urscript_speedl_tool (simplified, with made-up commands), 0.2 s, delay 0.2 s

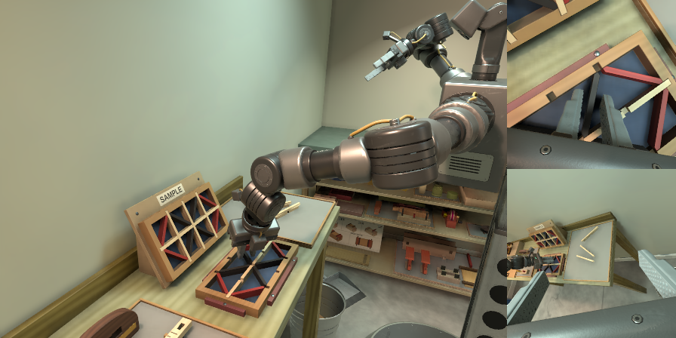R 431 58 1300, -80 58 -19, 9 42 90, 110. L -7 480 765, -16 89 42, 93 0 36, 22. Camera 509, 1 32 95, 100 -2 0

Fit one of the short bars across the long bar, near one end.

right: speedl(in_tool([0.000, 0.000, 0.000, 0.00, 0.00, 0.00]), a=5)
right: rq_move(0)
left: speedl(in_tool([0.097, 0.024, -0.030, -0.02, 0.00, 0.04]), a=5)
left: rq_move(204)
